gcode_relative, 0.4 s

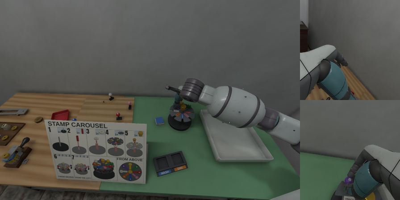R 654 -294 125, 11 16 -98, 80 -59 -1, 10, tips 21 36 153, 24 76 155, 9 56 78. L 537 504 559, 54 -55 -64, -69 -72 5, 83, tips 21 14 152, 22 -126 154, 8 -54 93. Base. Head -13 45. Camera 178 -18 677, 69 -16 -71, -22 -97 0

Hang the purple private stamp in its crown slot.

T1 G91 G1 X-9.8 Y15.8 Z-0.8 A0.6 B0.2 C18.0 S0.0
T2 G91 G1 X0.0 Y0.0 Z0.0 A0.0 B0.0 C0.0 S83.7
